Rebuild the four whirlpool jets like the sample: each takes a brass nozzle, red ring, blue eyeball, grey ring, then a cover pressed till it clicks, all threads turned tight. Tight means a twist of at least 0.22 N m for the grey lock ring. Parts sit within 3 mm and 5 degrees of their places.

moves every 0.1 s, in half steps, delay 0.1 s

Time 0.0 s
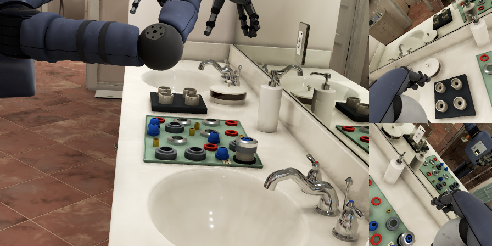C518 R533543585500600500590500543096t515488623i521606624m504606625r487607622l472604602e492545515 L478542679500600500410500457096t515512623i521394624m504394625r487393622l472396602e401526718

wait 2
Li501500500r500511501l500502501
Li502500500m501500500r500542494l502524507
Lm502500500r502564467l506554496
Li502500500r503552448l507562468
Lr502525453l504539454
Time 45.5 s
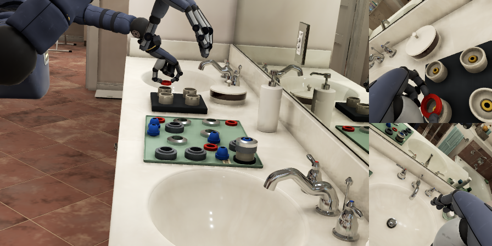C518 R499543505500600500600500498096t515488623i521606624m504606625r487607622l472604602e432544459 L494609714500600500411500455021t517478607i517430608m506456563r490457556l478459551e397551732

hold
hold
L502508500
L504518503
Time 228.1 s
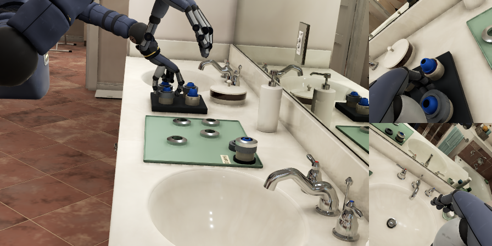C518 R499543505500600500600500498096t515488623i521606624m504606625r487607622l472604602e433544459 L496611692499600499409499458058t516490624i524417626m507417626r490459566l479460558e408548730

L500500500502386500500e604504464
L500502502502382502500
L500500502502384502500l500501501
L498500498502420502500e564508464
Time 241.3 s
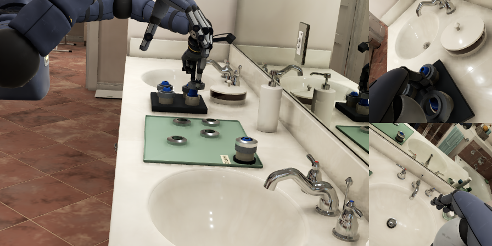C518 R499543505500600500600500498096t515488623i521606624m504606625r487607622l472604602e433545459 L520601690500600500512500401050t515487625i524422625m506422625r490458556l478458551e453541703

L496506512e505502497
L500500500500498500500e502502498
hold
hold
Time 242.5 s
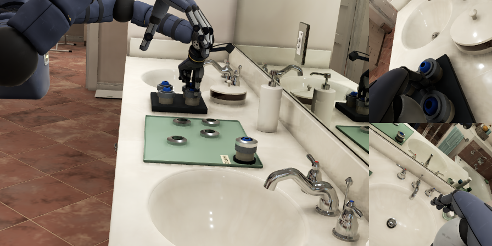C518 R499543505500600500600500498096t515488623i521606624m504606625r487607622l472604602e433544459 L519609694500600500524500403050t514487625i524422625m506422625r490458556l478458551e454544703

L500504500500544500500
L500502500500584500500e455480546
L500504500500604500500
L500504500500608500500
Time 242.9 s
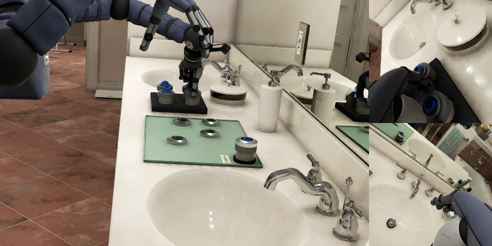C518 R499543505500600500600500498096t515488623i521606624m504606625r487607622l472604602e433544459 L519609694500600500494500400050t514487625i524422625m506422625r490458556l478458551e449542708

L500504500500608500500e423492558
L500504498500608500500
L500504498500606500500
L498504498498602500500e435502535
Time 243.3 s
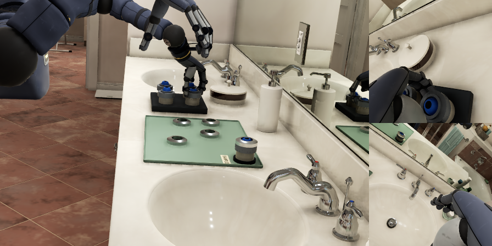C518 R499543505500600500600500498096t515488623i521606624m504606625r487607622l472604602e433544459 L519610694499600500424500435050t514487625i524423625m506422625r490458556l478458551e434540720

L498504500498592500500
L498504500500578500500e470498514
L498504500500572500500
L498504500498568500500
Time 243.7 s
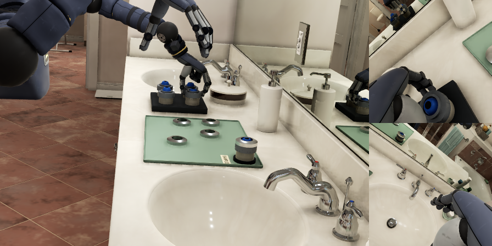C518 R499543505500600500600500498096t515488623i521606624m504606625r487607622l472604602e433544459 L519610693499600500400499496050t514487625i524422625m506422625r490458556l478458551e424541725

L498504500498566500500
L500504500500566500500e508536499
Re502502500 L500502500500570500500t502482497i498510498m501510498r500499500e515554496
L498502500498578500500e526562487
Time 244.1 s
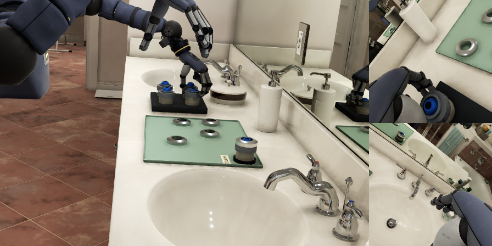C518 R499543505500600500600500498096t515488623i521606624m504606625r487607622l472604602e432544459 L519610693500600501410499544050t515487625i524422625m506422625r490458556l478458551e423545725

L498504500498586500500
L498504502498594502500
L498504502500604502500
L498504500500608500500
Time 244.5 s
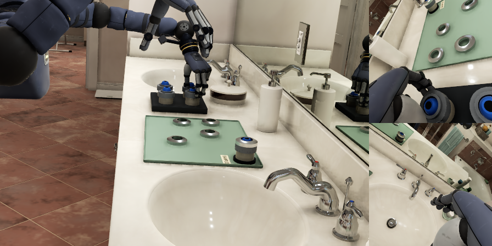C518 R499543505500600500600500498096t515488623i521606624m504606625r487607622l472604602e433544459 L519610693500600500453500588050t516487624i523422625m506422625r490457556l478458551e432554721

L498502500500600500500
L498502500500564502500t499482497i499510499m501509498
hold
hold
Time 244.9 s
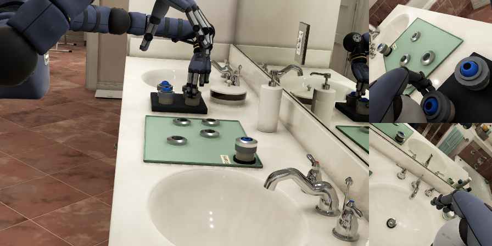C518 R499543505500600500600500498096t515488623i521606624m504606625r487607622l472604602e433544459 L519610693500600499517501599050t516488624i523423625m506423625r490457556l478458551e450556707

hold
L500500502t501485499i499506499m500506499
L502498502502492500500t501495500i500502500m500502500
L502498502502456500500t501501500i500499500m500499500e460492541
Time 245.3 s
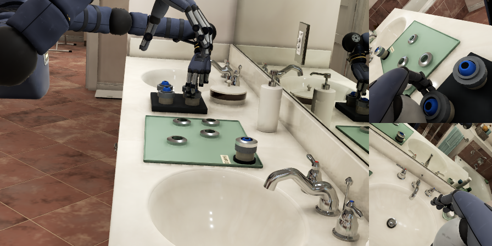C518 R499543505500600500600500498096t515488623i521606624m504606625r487607622l472604602e433544459 L518610693500600499519501598050t514488624i523423625m507423625r490457556l478458551e450556706

L502500502500416500500t500502500i500498500m500498500
L499500504500396500500t500503500i499497500m500497500
L499500504500394500500t500503500
L502496500500402498500t500501500m500499500e419480547
